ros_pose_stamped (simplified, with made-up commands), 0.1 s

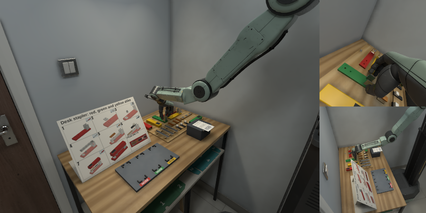R 703 -127 837, 9 -1 -100, 9 -100 2, 38, tips 19 27 149, 31 84 150, 9 85 150, -13 48 80. Base. Camera -30 630 1383, 66 -63 -41, -70 -71 -2
pose: {position: {x: 0.7033, y: -0.1273, z: 0.8372}, orientation: {x: 0.998, y: 0.046, z: 0.043, w: 0.009}}
gripper: {position: 0.0384}
thumb: {thumb_x: 0.0193, thumb_y: 0.0274, thumb_z: 0.1487}
index: {index_x: 0.0310, index_y: 0.0844, index_z: 0.1497}
middle: {middle_x: 0.0085, middle_y: 0.0854, middle_z: 0.1499}
ring: {ring_x: -0.0132, ring_y: 0.0484, ring_z: 0.0801}
base: {forward: 0.0000, left: 0.0000, turn_left: 0.000}

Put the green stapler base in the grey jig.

pose: {position: {x: 0.7034, y: -0.1273, z: 0.8301}, orientation: {x: 0.998, y: 0.047, z: 0.044, w: 0.009}}
gripper: {position: 0.0390}
thumb: {thumb_x: 0.0194, thumb_y: 0.0273, thumb_z: 0.1487}
index: {index_x: 0.0307, index_y: 0.0848, index_z: 0.1499}
middle: {middle_x: 0.0082, middle_y: 0.0858, middle_z: 0.1503}
ring: {ring_x: -0.0132, ring_y: 0.0487, ring_z: 0.0800}
base: {forward: -0.0001, left: 0.0000, turn_left: 0.000}
